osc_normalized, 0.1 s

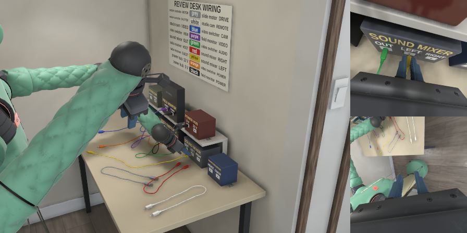R 437 -566 546, 8 52 -85, 16 -85 -50, 30. L 905 -18 53, 71 1 -70, 1 -100 0, 11. Base. Camera 199 -1352 890, 40 83 -39, 90 -44 -1

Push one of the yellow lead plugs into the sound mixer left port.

[0.000, 0.000, 0.000, 0.000, 0.000, 0.000, 0.46, 0.008, 0.001, 0.001, 0.000, 0.000, 0.000, 0.97, 0.000, 0.000, 0.000]
